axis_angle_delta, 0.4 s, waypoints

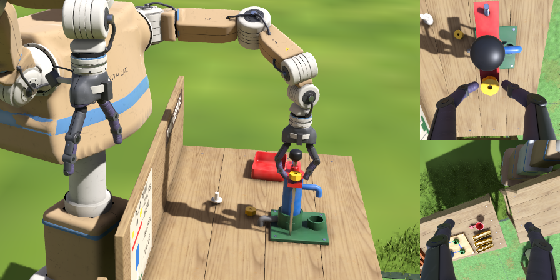R 343 -437 528, 3 0 -100, 0 100 0, 126, tips 0 -74 146, 0 74 147. L 482 299 205, 0 0 -100, 93 37 0, 42, tips 0 30 146, 0 -29 146. Base. Camera 1000 -1351 1034, -39 83 -40, 90 44 3

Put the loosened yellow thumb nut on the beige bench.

right position: 0.0 0.0 0.0; rotation: 0.87 0.49 -0.04 0.1
left position: 0.0 0.0 0.1; rotation: 0.00 0.01 -1.00 14.9; gripper: 2.7; thumb: 0.0 -0.7 -0.1; index: 0.0 0.7 -0.1
base: 0.0 0.0 0.0
